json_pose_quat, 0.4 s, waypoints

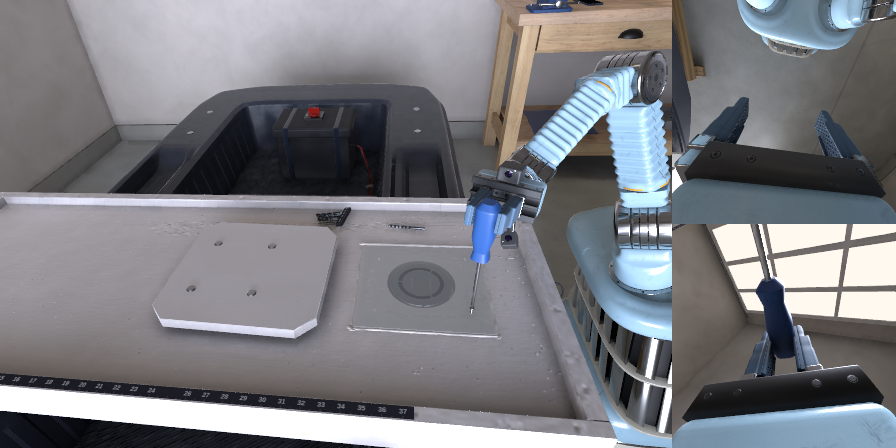R 452 -644 966, 88 -44 20, 45 89 0, 28. L 311 -31 962, 0 0 -100, 0 100 0, 94. Camera 925 -758 1298, -80 -14 -59, -13 99 -7
{"right": {"position": [0.452, -0.644, 0.966], "rotation": [0.755, 0.143, 0.614, -0.180], "gripper": 0.028}, "left": {"position": [0.311, -0.031, 0.962], "rotation": [0.001, 0.000, -1.000, -0.001], "gripper": 0.094}}

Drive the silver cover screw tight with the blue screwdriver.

{"right": {"position": [0.452, -0.645, 0.958], "rotation": [0.707, 0.250, 0.588, -0.305], "gripper": 0.000}, "left": {"position": [0.311, -0.032, 0.962]}}
